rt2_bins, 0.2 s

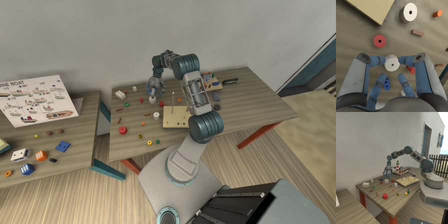R 594 -170 82, 1 24 -97, 74 65 17, 52, tips 0 -36 158, 36 0 157, 0 36 157, -36 0 157. Base. Head -35 54. Camera 0 120 753, 48 -34 -81, -58 -82 0

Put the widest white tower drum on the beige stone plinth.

0 136 116 115 130 128 121 171 128 128 128 128 128 128 128 128 128 128 128 128 128 128 128 128 128
